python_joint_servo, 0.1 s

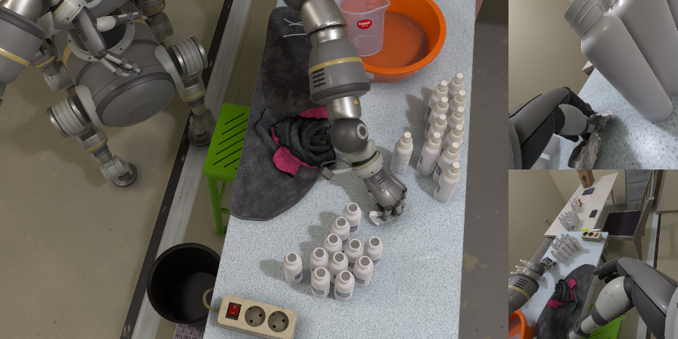R joints 154 26 -50 135 -92 104 -12, 543 33 348, 17 82 -55, 76 -46 -46, 81, tips 13 -10 103, 18 89 104, 3 90 105, -11 90 102, -24 88 86. L joints -34 141 55 64 60 -30 65, 956 332 13, 22 5 -98, -96 -18 -22, 0, tips 11 -40 104, 20 -42 105, 2 -41 106, -11 -38 102, -23 -40 92. Torso joints 35. Camera 1288 -39 1234, -42 14 -90, 48 87 -9
right.servo_j([2.681, 0.454, -0.873, 2.351, -1.597, 1.811, -0.202])
right.gripper.move(0.081)
right.move_thumb(0.013, -0.010, 0.103)
right.move_index(0.018, 0.089, 0.104)
right.move_middle(0.003, 0.090, 0.105)
right.move_ring(-0.011, 0.090, 0.102)
right.move_little(-0.024, 0.088, 0.086)
left.servo_j([-0.588, 2.467, 0.963, 1.109, 1.055, -0.523, 1.135])
left.gripper.move(0.000)
left.move_thumb(0.011, -0.040, 0.104)
left.move_index(0.020, -0.042, 0.105)
left.move_middle(0.002, -0.041, 0.106)
left.move_ring(-0.011, -0.038, 0.102)
left.move_little(-0.023, -0.040, 0.092)
torso.move(0.035)

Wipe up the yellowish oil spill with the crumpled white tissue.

right.servo_j([2.680, 0.454, -0.873, 2.350, -1.599, 1.810, -0.203])
left.servo_j([-0.621, 2.537, 0.968, 0.975, 1.172, -0.493, 1.027])
left.move_thumb(0.015, -0.062, 0.094)
left.move_index(0.016, -0.027, 0.098)
left.move_middle(0.004, -0.033, 0.102)
left.move_ring(-0.011, -0.039, 0.102)
